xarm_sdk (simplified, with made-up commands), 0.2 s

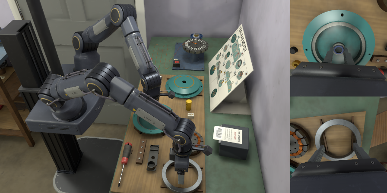R 599 -397 60, 0 0 -100, -1 -100 0, 88. L 452 -107 37, 0 0 -100, -1 -100 0, 30. Base. Camera 605 -986 958, -15 74 -66, 99 15 -6
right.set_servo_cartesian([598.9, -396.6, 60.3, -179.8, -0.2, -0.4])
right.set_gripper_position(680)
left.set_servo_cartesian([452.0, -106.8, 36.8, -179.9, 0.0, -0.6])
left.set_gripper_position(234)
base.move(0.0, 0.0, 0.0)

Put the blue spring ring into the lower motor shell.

left.set_servo_cartesian([452.1, -107.0, 37.0, -179.9, 0.0, -0.5])
left.set_gripper_position(350)
base.move(0.0, -0.2, 0.0)
